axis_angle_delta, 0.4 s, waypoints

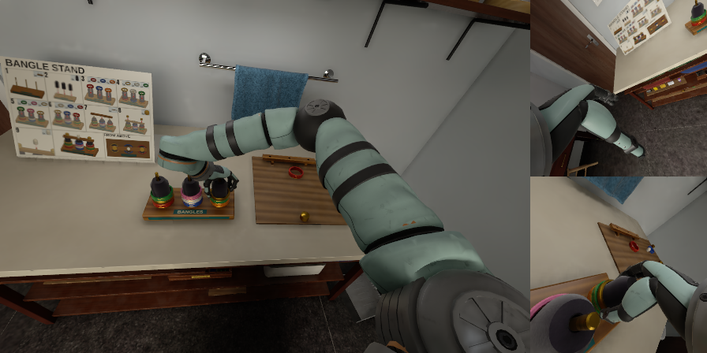R 574 -245 68, 0 -1 -100, 0 -100 1, 52, tips 12 8 104, 18 71 105, 3 72 105. L 337 401 306, 0 0 -100, -100 0 0, 81, tips 13 10 103, 18 -89 104, 3 -90 105. Base. Head -37 31. Camera 189 -53 520, 55 -51 -66, -58 -80 14

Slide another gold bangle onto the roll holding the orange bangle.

right position: 0.0 0.0 0.0; rotation: -0.10 0.11 0.99 0.5; gripper: 5.0; thumb: 0.0 -0.1 0.0; index: 0.0 0.1 0.0; middle: 0.0 0.1 0.0
left position: 0.0 0.0 0.0
base: 0.0 0.0 0.0
head: 0.1 0.0
